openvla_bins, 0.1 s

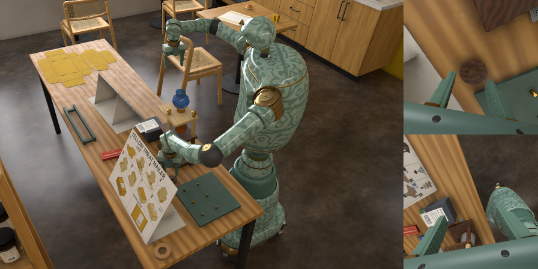R -151 -377 1887, -4 76 65, 90 -25 35, 79. L -152 184 1675, -4 77 64, 99 11 -7, 49. Base. Camera 1292, 4 -76 -65

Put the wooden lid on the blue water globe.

128 128 128 128 128 128 183 130 133 131 128 128 128 113 128 128 128
